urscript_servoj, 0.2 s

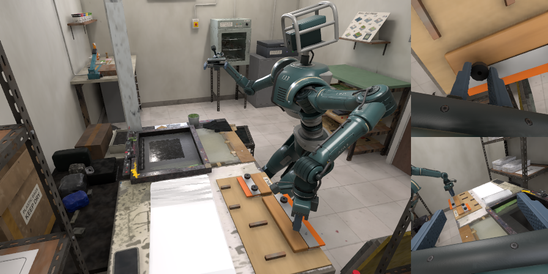R joints 45 41 -1 91 -55 88 -42, 467 -229 375, 7 100 -7, 100 -7 -5, 110. L joints 48 119 -84 94 110 -59 131, 167 657 74, 0 1 -100, -32 -95 0, 26. Torso joints 365. Base. Camera 406 1254 701, 7 -88 -47, -100 -7 -2
servoj([0.7810, 0.7162, -0.0204, 1.5951, -0.9546, 1.5380, -0.7300]) # right
rq_move(0) # right
servoj([0.8321, 2.0824, -1.4575, 1.6341, 1.9194, -1.0242, 2.2870]) # left
rq_move(195) # left
set_torso([0.365])
set_base([0.000, 0.000, 0.0000])

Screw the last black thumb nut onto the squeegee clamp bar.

servoj([0.7979, 2.1810, -1.5332, 1.7083, 1.9754, -0.9358, 2.6067]) # left
rq_move(254) # left
set_base([0.000, 0.000, -0.0001])
